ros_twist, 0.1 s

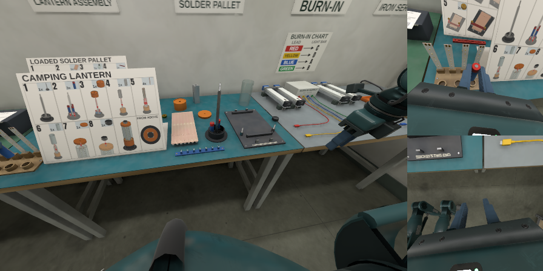R 331 -458 891, 17 4 -98, 17 -99 -1, 36. L 495 536 897, 84 -20 -50, -24 -97 -1, 17. Base. Camera 113 -15 1169, 75 -14 -64, -18 -98 0

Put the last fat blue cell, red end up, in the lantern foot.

right_twist: {linear: {x: 0.000, y: 0.000, z: 0.000}, angular: {x: 0.00, y: 0.00, z: 0.00}}
right_gripper: {position: 0.036}
left_twist: {linear: {x: -0.007, y: -0.271, z: 0.001}, angular: {x: -0.02, y: 0.00, z: 0.05}}
left_gripper: {position: 0.012}
cmd_vel: {linear: {x: 0.000, y: 0.000}, angular: {z: 0.00}}
